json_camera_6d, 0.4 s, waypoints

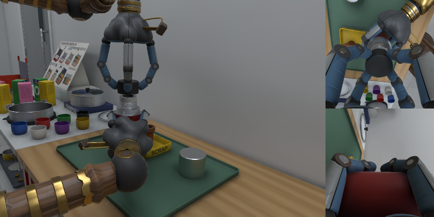R -107 50 762, -13 -27 95, 72 -69 -10, 24, tips 0 -23 171, 17 -1 170, -1 20 171, -16 1 171. L -95 -69 671, -5 97 25, 13 26 -96, 50, tips 0 33 178, 36 -1 178, 0 -36 179, -34 0 179. Camera 370, 4 -96 -27
{"right": {"position": [-0.107, 0.050, 0.762], "rotation": [-0.685, -0.671, -0.285, 0.717, -0.690, -0.098], "gripper": 0.024, "thumb": [0.000, -0.023, 0.171], "index": [0.017, -0.001, 0.170], "middle": [-0.001, 0.020, 0.171], "ring": [-0.016, 0.001, 0.171]}, "left": {"position": [-0.095, -0.069, 0.671], "rotation": [0.990, 0.018, 0.140, 0.130, 0.257, -0.958], "gripper": 0.050, "thumb": [0.000, 0.033, 0.178], "index": [0.036, -0.001, 0.178], "middle": [0.000, -0.036, 0.179], "ring": [-0.034, 0.000, 0.179]}}

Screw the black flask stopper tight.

{"right": {"position": [-0.107, 0.052, 0.763], "rotation": [-0.678, -0.677, -0.287, 0.723, -0.684, -0.098], "gripper": 0.009, "thumb": [-0.003, -0.007, 0.162], "index": [-0.004, 0.018, 0.157], "middle": [0.018, 0.004, 0.161], "ring": [0.000, -0.018, 0.162]}, "left": {"position": [-0.094, -0.067, 0.672], "rotation": [0.990, 0.008, 0.144, 0.137, 0.252, -0.958], "gripper": 0.035, "thumb": [0.000, 0.005, 0.163], "index": [-0.002, 0.000, 0.157], "middle": [0.000, 0.005, 0.155], "ring": [0.005, 0.000, 0.156]}}
